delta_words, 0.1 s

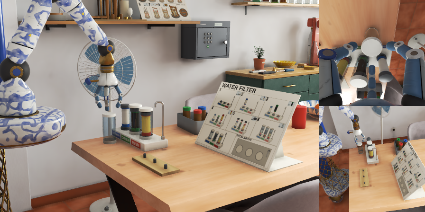R -226 351 1712, 0 100 -1, -1 1 100, 71, tips 0 -43 147, 38 21 147, -37 22 147. Base. Camera 519, 0 20 98, 100 0 0

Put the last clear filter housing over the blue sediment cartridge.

R right 1 down 5 tipaway 0 open 1i500500500m501500500 B500500500
